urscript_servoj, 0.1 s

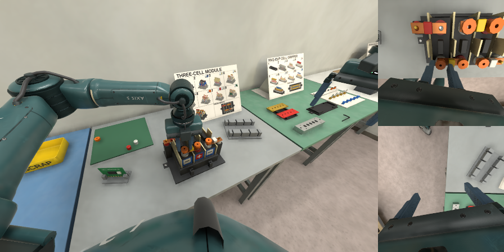R joints 121 63 -101 89 -76 107 -108, 451 -387 297, -1 -1 -100, 71 70 -1, 110. L joints 95 26 -94 106 -86 86 96, 407 54 137, -1 -1 -100, 28 -96 1, 31. Torso joints 411. Base. Camera 113 8 497, 75 8 -66, 10 -99 0
servoj([2.1117, 1.0989, -1.7671, 1.5513, -1.3329, 1.8711, -1.8837]) # right
rq_move(0) # right
servoj([1.6566, 0.4584, -1.6388, 1.8571, -1.4980, 1.5091, 1.6790]) # left
rq_move(183) # left
set_torso([0.411])
set_base([0.000, 0.000, 0.0000])

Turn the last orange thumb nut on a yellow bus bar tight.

servoj([2.1121, 1.0986, -1.7669, 1.5503, -1.3328, 1.8712, -1.8844]) # right
servoj([1.6611, 0.4529, -1.6472, 1.8549, -1.4988, 1.5098, 2.0893]) # left
